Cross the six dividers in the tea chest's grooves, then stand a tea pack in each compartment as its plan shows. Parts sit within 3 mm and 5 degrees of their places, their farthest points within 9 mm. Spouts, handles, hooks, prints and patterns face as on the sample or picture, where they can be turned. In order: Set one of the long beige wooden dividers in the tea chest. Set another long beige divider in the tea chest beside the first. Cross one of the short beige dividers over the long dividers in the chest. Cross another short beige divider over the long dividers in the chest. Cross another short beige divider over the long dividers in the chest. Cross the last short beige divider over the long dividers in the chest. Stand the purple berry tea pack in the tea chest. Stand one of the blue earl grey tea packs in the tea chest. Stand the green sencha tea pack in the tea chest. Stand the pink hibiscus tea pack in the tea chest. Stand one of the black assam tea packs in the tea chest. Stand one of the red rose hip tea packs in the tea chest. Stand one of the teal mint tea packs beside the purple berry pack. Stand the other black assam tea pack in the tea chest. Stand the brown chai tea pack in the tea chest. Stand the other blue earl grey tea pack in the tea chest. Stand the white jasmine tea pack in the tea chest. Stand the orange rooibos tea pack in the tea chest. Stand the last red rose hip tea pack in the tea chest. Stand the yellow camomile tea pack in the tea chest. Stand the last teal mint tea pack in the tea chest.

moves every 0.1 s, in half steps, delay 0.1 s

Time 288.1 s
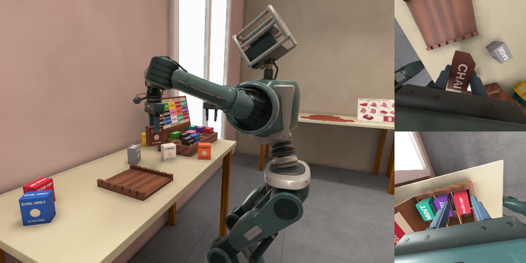C513 R525567632500600501590500457051e598511614 L453557494500600499441501581043e472494426

L530500606502476501500
L531500608502476501500
L530500606500476500500
L531500608500476500500
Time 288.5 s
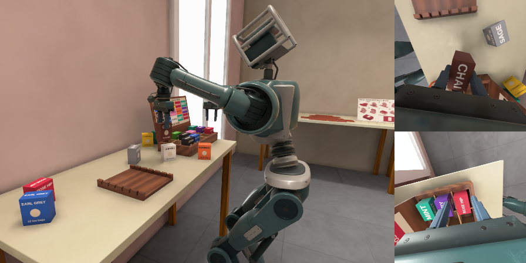C513 R525567632500600501590500457051e598511614 L460557517500600499427501569043e473494448

L530500606502476501500
L530502606502476501500
L530504606502476501500
L530506601502478501500
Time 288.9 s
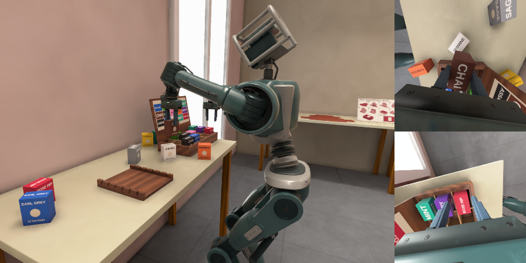C513 R525567632500600501590500457051e598511614 L467557540500600499416501554043e481497471

L524510582502482501500
L516514560502486501500
L506516530
L500512511
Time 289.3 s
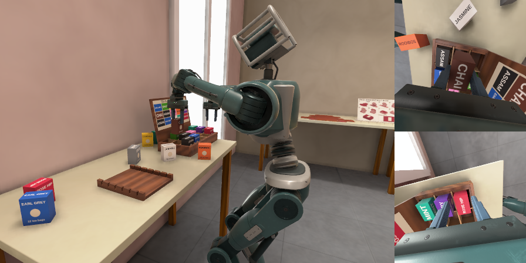C513 R525567632500600501590500457051e598511614 L472560556500600499410501543043e489502484

L497508501500500500500
hold
L500502500
hold
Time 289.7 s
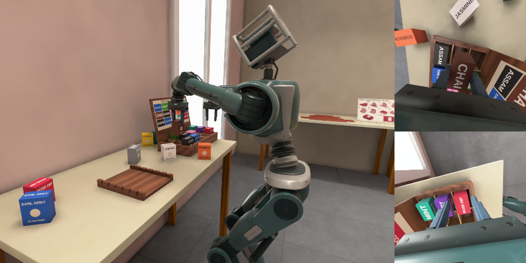C513 R525567632500600501590500457051e598511614 L472561557500600499410501543043e489503485

hold
L501526496
L504556495
L501580496
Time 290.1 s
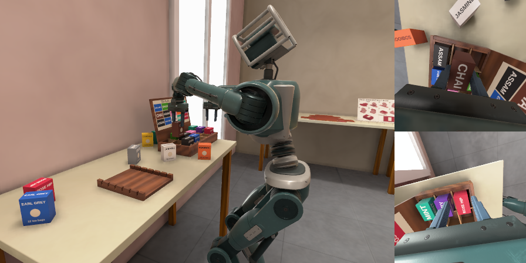C513 R525567632500600501590500457051e598512614 L472567556500600499410500543043e488505484

L500588500
L500576500
L502556501
L500530500
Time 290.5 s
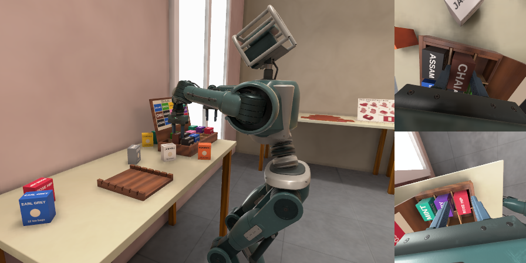C513 R525567632500600501590500457051e598511614 L472583556500600499410501543043e487513485

L500510500
L500502500
hold
hold
hold
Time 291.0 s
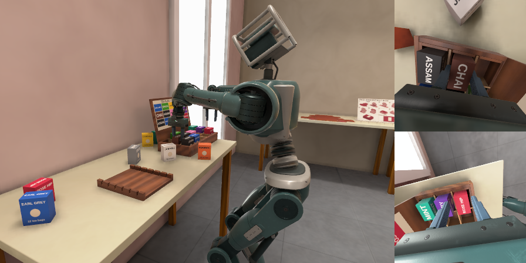C513 R525567632500600501590500457051e598511614 L472585556500600499410501543043e487514485

L500502500
L500504500500500500507
hold
hold
hold
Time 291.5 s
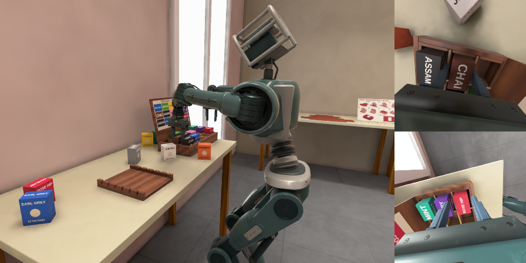C513 R525567632500600501590500457051e598511614 L472585556500600499410501543050e487514485

L500496500
L500478500
L500456500
L501446498500506500500
L501446498500514500500
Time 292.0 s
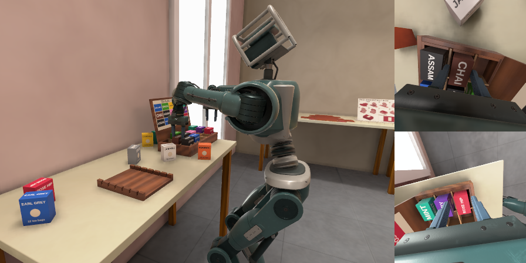C513 R525567632500600501590500457051e598511614 L472579556500600499410500544050e487510484

L500454500500522500500
L500466500500530500500
L500474500500532500500
L500478500500530500500
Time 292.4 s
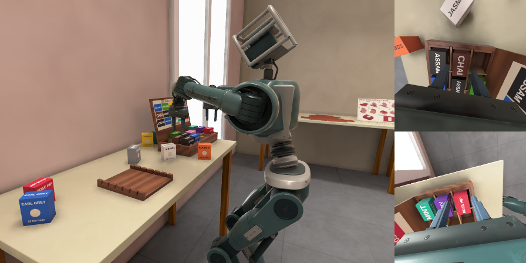C513 R525567632500600501590500457051e598511614 L472570556500600499420500559050e487506483

L500496500500530500500
L500514500500528500500
L500516500500518500500
hold
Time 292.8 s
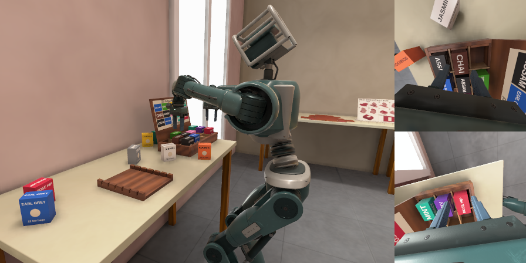C513 R525567632500600501590500457051e598512614 L472570556500600500434500575050e487507483

hold
B500500499
B502504490
B505511473
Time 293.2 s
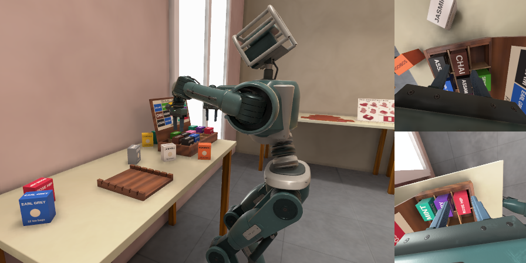C513 R526567632500600501590500456051e599511614 L473570557500600499435500576050e486507484

L500500500 B509519456
B512524444
B513526439
B513524442
